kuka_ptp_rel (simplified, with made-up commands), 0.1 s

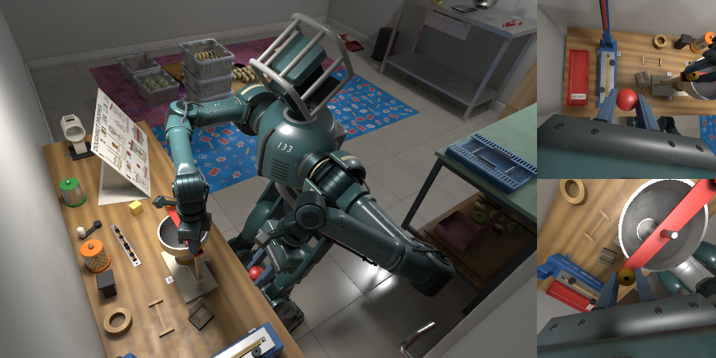R joints 106 -11 -93 63 -73 92 110, 442 129 1035, 0 0 -100, -59 -81 0, 28. L joints 140 87 -109 131 -84 87 35, 375 322 1106, 48 -10 -87, -19 -98 1, 32. Torso joints 372. Base. Camera 630 653 1790, -45 -58 -68, -83 55 8

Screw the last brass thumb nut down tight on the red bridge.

R: PTP_REL {A1 0.45, A2 0.08, A3 -0.67, A4 0.08, A5 0.84, A6 -0.54, A7 10.12}
R: GRIP(0.9)
L: GRIP(0.0)
